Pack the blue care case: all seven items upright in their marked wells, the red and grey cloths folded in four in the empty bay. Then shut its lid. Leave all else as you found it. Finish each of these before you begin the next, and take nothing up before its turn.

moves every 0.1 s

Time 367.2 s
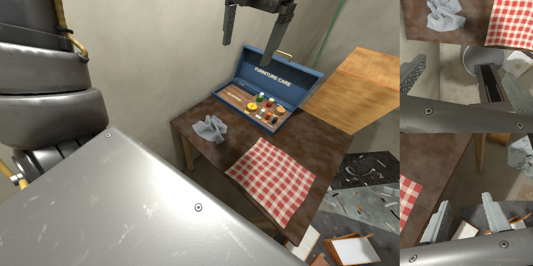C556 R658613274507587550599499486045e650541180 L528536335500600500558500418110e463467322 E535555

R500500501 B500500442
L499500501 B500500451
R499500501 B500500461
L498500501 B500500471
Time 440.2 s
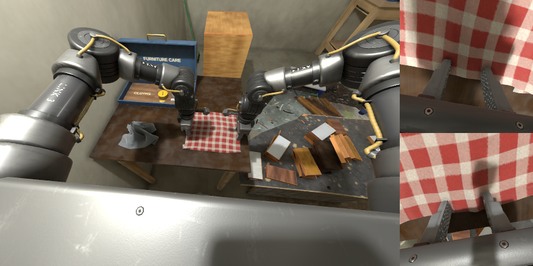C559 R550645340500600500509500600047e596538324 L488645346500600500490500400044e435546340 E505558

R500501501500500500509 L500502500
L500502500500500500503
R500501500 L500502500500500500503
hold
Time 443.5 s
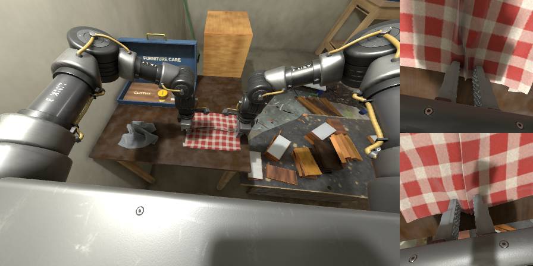C559 R550645340500600500509500600015e596537324 L488644346500600500490500401016e435546340 E505558

hold
hold
hold
R500501501500500500496 L499502500500500500496
hold
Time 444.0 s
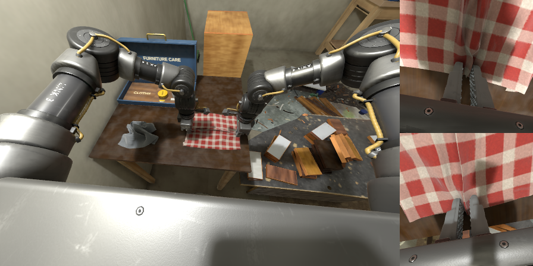C559 R550645340500600500509500600011e596537324 L488644346500600500490500401012e435546340 E505558

hold
hold
R500501500500500500494 L500502500500500500494
R500501500500500500494 L500502500500500500494
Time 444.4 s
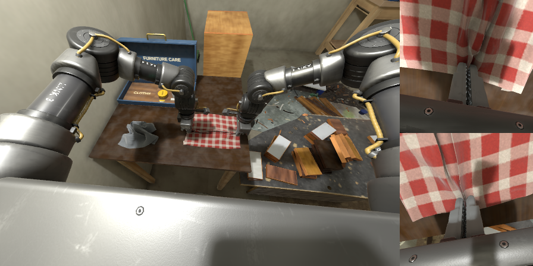C559 R550645340500600500509500600003e596537324 L488644346500600500490500401003e435546340 E505558

L500502500499500500495
hold
hold
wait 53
R500499500 L499500501
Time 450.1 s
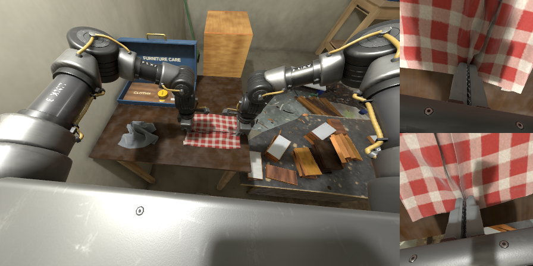C559 R550645340500600500509500600003e596537324 L488644346500600500490500401002e435546340 E505558

R500496501 L499497501
R500490501 L500491501
R500484501 L500484501
R500477501 L500476501
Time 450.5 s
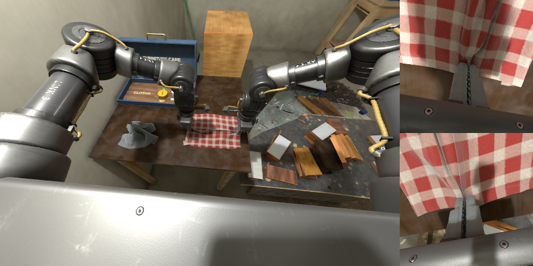C559 R550640340500600500508500600003e596535323 L488640346500600500490500401002e435544340 E505558

R501472501 L500472502
R501470502 L500471503
R500470504 L500471504
R500471507 L500471507
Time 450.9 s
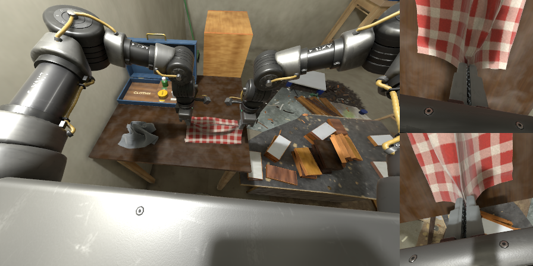C559 R550629342500600500509500600003e598527321 L488629347500600500490500401002e433536339 E505558

R500472510 L500471510
R500474512 L500473513e501477496
R499475515 L500475515
R499476517 L499476517e504476495
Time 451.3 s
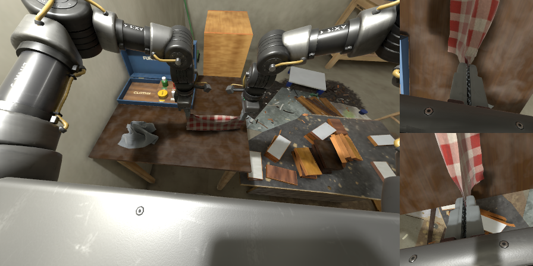C559 R550618347500600500509500600003e597520320 L488618353500600499490499401002e433528338 E505558

R500477519 L500477519e506477495
R500477519 L500477520e507479495
R500477519 L500478519e506483495
R500481516 L499481516
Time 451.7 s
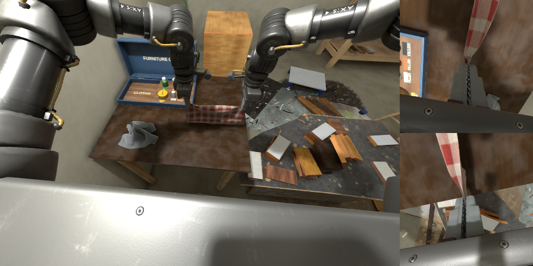C559 R550609354500600500509500600003e594515319 L488609360500600499490499401002e435520336 E505558

R500484513 L499484513
R500490509 L499489509
R500494506 L500494505
R501497503 L500497502
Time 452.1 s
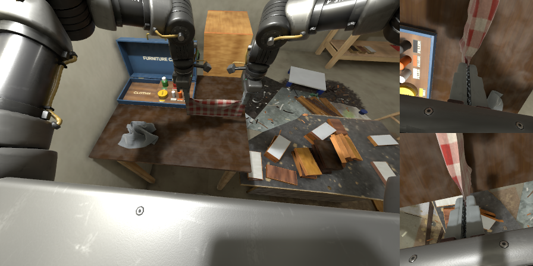C559 R550605358500600500509500600003e592512318 L488605364500600499490499401002e437517335 E505558

hold
hold
hold
hold
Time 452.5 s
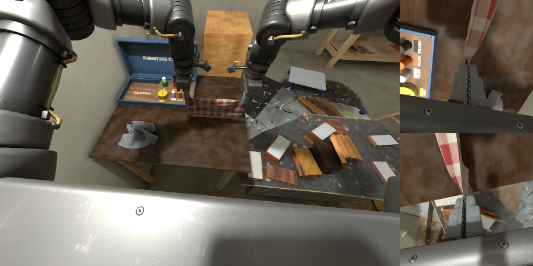C559 R550605358500600500509500600003e592512318 L488605364500600499490500401002e437517335 E505558

hold
R500501501 L500501501
R500502502 L501502502
R500504504 L501504504501499500500
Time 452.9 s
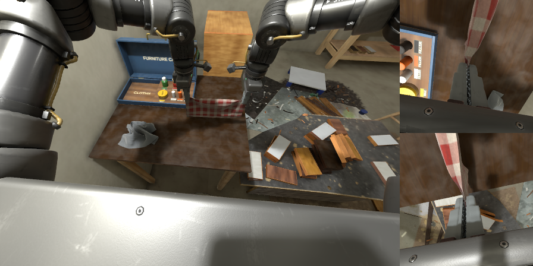C559 R550606359500600500509500600003e592512319 L488606364500600500490500401002e437517335 E505558

R500507505 L501506506
R501509508500501500500 L501509509
R501511509 L501511510
R501513506501501500500 L500513507501500501500
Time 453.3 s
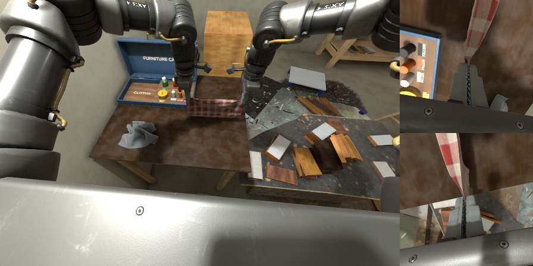C559 R551609361500600500510500600003e591515320 L488609368500600500491500400002e439520336 E505558

R500514501503500500500 L500513501503500500500
R499512493504500500500 L499512492504499500500
R498510486505500500500 L499511485505500499500
R498509482505500499500 L498509482505500499500
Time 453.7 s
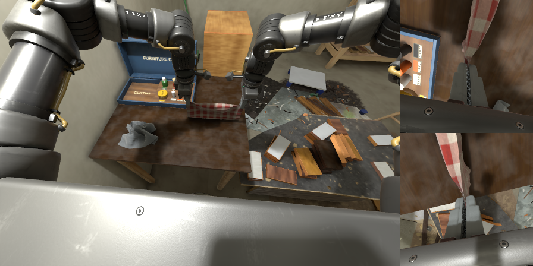C559 R550614358500600505510495599003e593518320 L488614364501600506491506401002e437522336 E505558

R498509481505500499500e508498497 L498509482505500499500
R498509482505500499500 L498510483505500500500
R498510483505500500500 L498511482505500500500
R499511482505500500500 L499511482505500500500
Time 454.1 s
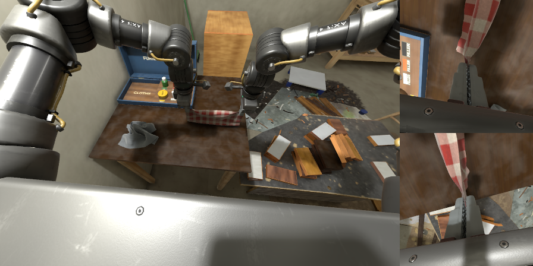C559 R550618351501599512510488599003e596518319 L487618357501599513491513401002e433524337 E505558

R499512482505500500500 L499512482505500499500
R499513482505500500500 L498513482504500499500
R498514482505500499500 L498514482505500500500e501506502
R498515482505500499500 L498515483505500500500e504506502
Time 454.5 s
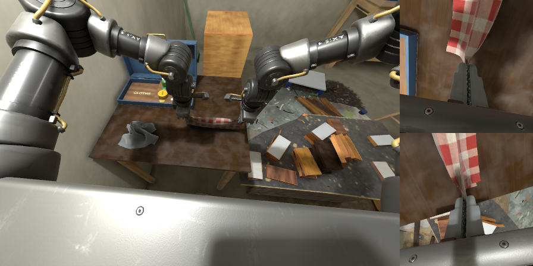C559 R549624344502598519509481598003e597521320 L487624350502598520491520402002e432527337 E505558

R498515483505500499500 L499515483505500500500e506507502
R499515483505500500500 L498515483505500500500e505509502
R498515483505500500500 L498514483505500500500e507509502
R498514483505500500500 L498515483505500499500e509510502
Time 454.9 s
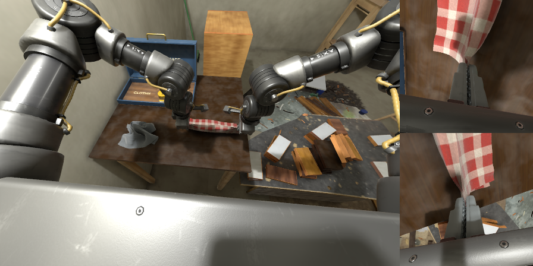C559 R548630338502596526509474596003e595525322 L486629344502596526491526404002e435530338 E505558

R498514483504500499500 L499515483505500499500
R499514484505500499500 L499514485505500500500
R499514486505500499500 L499513486505500500500
R499513487505500500500 L499513487505500500500
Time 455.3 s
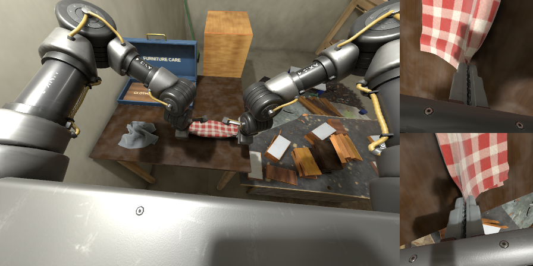C559 R548635332503595532509467594003e591530324 L486635338503594533492533406002e440534339 E505558

R499512488505500500500 L499513488505500499500
R499512488505500499500 L499512488505500500500
R498512488505500499500 L498512488505500500500
R499511489505500499500 L499511489505500500500
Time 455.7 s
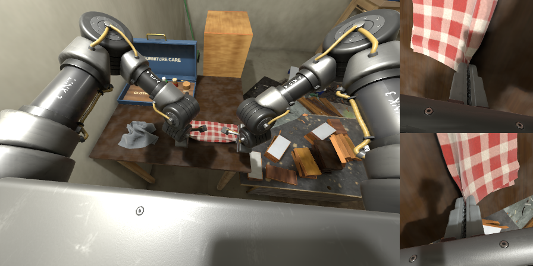C559 R547640327504592539509461592003e584535326 L485640333503592539492539408002e446539339 E505558

R499509491504500500500 L499509491504500500500
R500506494 L500505494503500500500
R500504496501500500500 L499503497
hold
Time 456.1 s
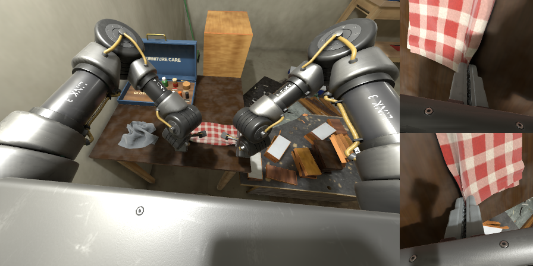C559 R547642325504591542509458590003e579539328 L485642331503591542492542410002e452543339 E505558

L500501499
hold
hold
hold
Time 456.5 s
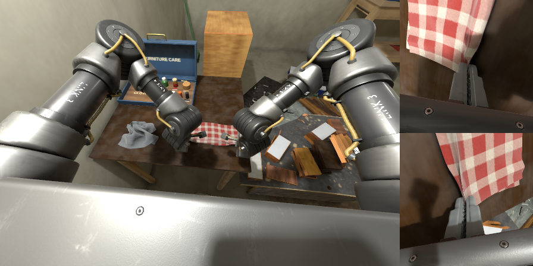C559 R547642325504591542509458590003e579539328 L485643331503591542492542410002e452543339 E505558

R500499499498500500500 L500499499498500500500
R500499498495500500506 L499499498495500500510
R500498496491500501500 L499498495490500500507
R499497494488500501525 L499497494487501501526
